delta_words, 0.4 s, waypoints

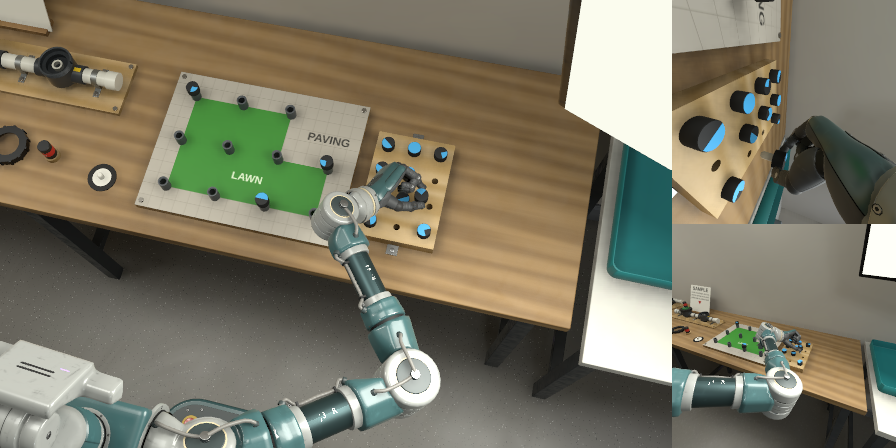R 77 1395 554, 80 59 -9, 11 0 99, 11, tips 15 28 124, 15 65 125, 6 43 67, -10 40 59, -21 39 54. Base. Camera 1489, -6 94 33, 100 6 0

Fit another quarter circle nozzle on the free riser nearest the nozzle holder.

R left 90 up 19 near 6 ccw 13 close 11t501510497i502489497m500501497r500501497l500502498 B500500500
